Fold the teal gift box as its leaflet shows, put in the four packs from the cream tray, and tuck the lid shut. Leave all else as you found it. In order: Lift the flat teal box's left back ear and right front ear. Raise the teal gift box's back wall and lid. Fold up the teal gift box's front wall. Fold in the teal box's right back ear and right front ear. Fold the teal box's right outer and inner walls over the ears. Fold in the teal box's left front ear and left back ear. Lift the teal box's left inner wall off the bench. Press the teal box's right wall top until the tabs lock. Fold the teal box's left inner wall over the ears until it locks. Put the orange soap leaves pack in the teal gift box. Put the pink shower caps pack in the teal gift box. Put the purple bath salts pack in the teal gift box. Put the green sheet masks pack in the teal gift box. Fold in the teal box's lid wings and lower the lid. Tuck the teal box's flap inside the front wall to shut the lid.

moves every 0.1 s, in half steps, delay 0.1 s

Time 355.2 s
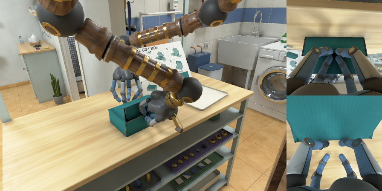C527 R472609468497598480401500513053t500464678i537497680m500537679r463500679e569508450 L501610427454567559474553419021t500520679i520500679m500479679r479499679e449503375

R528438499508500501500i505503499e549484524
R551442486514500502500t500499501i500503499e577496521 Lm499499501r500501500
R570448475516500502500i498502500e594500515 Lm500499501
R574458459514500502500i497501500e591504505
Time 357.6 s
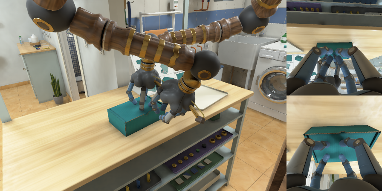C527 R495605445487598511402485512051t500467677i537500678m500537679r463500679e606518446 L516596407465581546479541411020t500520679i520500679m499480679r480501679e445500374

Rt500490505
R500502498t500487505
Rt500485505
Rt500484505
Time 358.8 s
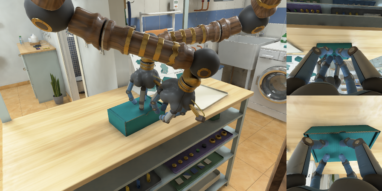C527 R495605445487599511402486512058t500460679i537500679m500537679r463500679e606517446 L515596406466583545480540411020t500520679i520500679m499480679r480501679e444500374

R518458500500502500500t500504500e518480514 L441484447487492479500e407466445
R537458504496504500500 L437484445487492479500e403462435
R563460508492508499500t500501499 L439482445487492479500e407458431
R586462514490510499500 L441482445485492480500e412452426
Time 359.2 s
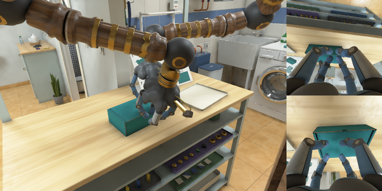C527 R503595446487599509402486516055t500463679i537500679m500537679r463500679e616513448 L501592394478591534493533406020t500520679i520500679m499480679r480501679e420491359

R597464518490512499500 L441484447485492480500
R599464518488512497500 L441484447485492480500
R599464516488512497500 L441484447485494480500r500499500e427440414
R599464518488512497500 L439484447485494480500e435432417
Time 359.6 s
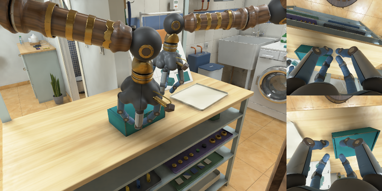C527 R522588450487599503404487525055t500463679i537500679m500537679r463500679e632510446 L490589383489596524502525403020t500520679i520500679m499480679r480501679e406484344

R599466518487512495500 L437486449485492480500e441430413
R599464518488512497500 L439484449485492480500m501500500e447424414
R599464518488510497500 L439484447485492480500e458422419
R595466517488510497500 L441486449485492480500e467422427
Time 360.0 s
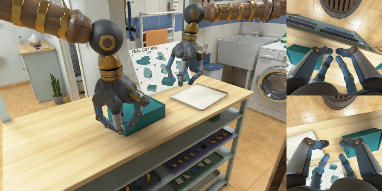C527 R544581454488599496407490534055t500463679i537500679m500537679r463500679e652503439 L477586372503599514510514401020t500520679i520500679m500480679r480500679e393469325

R562478511492508497500 L462490468492494487500e483446460
L487496490497498494500e495478489
hold
R498500500
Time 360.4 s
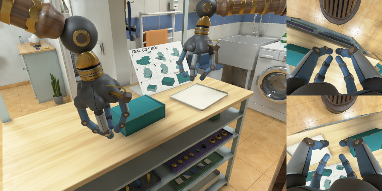C527 R554577455488599491408493539055t500463679i537500679m500537679r463500679e663498435 L471584366511599509514508401020t500520679i520500679m500480679r480500679e389458314

hold
hold
hold
hold
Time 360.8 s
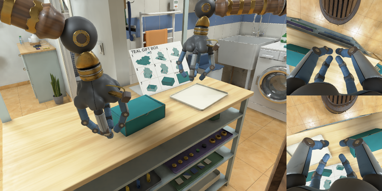C527 R554577456489599491408493539055t500463679i537500679m500537679r463500679e663498435 L471584366511599509514507401020t500520679i520500679m500480679r480500679e389458314

R500498496
hold
hold
hold
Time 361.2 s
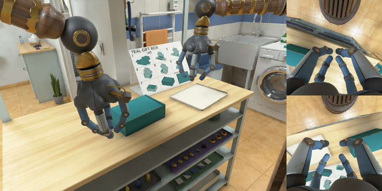C527 R554577455489599491408493539055t500463679i537500679m500537679r463500679e663498435 L471584366511599509514507401020t500520679i520500679m500480679r480500679e389458314

hold
hold
hold
hold
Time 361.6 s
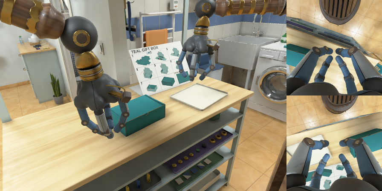C527 R554577455489599491408493539055t500463679i537500679m500537679r463500679e663498435 L471584366511599509514507401020t500520679i520500679m500480679r480500679e389458314

hold
hold
hold
hold
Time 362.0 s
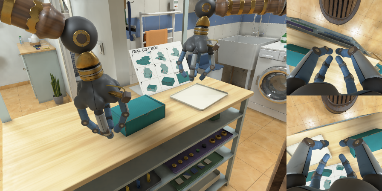C527 R554577455489599491408493539055t500463679i537500679m500537679r463500679e663498435 L471584366511599509514507401020t500520679i520500679m500480679r480500679e389458314

done
